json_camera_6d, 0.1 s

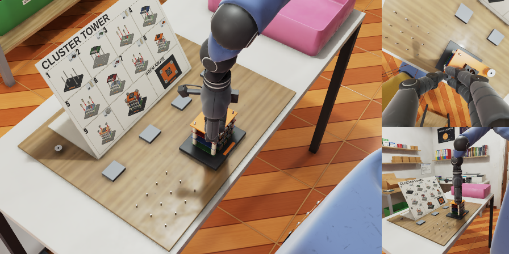R 57 8 1211, 0 59 80, 15 -80 59, 4, tips 0 -14 177, 15 8 177, -15 15 180. Camera 1088, 0 -62 -78
{"arm": {"position": [0.057, 0.008, 1.211], "rotation": [-0.989, -0.119, 0.093, 0.151, -0.795, 0.587], "gripper": 0.004, "thumb": [0.000, -0.014, 0.177], "index": [0.015, 0.008, 0.177], "middle": [-0.015, 0.015, 0.180]}}

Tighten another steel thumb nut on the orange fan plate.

{"arm": {"position": [0.057, 0.008, 1.212], "rotation": [-0.945, -0.258, 0.203, 0.328, -0.760, 0.561], "gripper": 0.000, "thumb": [0.000, -0.008, 0.174], "index": [0.015, 0.003, 0.174], "middle": [-0.015, 0.006, 0.176]}}
